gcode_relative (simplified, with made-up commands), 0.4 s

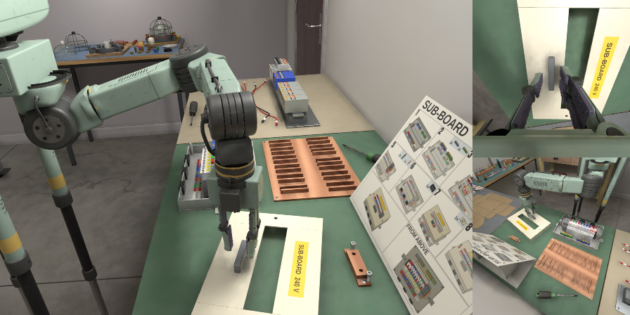R 656 -319 75, 0 1 -100, 97 -25 -1, 31. Base. Camera 664 -850 527, -1 88 -47, 100 -3 -6

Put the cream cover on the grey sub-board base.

G91 G1 X0.0 Y0.0 Z-18.5
